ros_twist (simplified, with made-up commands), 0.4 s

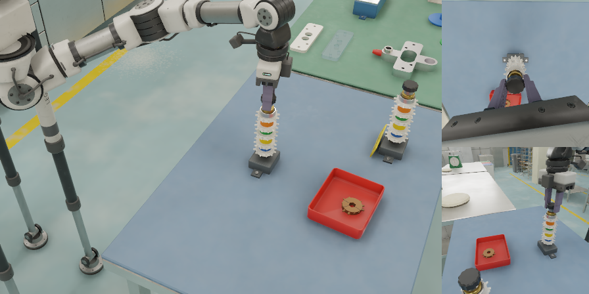R 811 215 202, 0 0 -100, -25 97 0, 34. Camera 1188 -713 936, -36 66 -66, 88 47 0

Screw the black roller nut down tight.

twist: {linear: {x: 0.001, y: 0.001, z: -0.001}, angular: {x: 0.00, y: -0.01, z: -0.21}}
gripper: {position: 0.048}
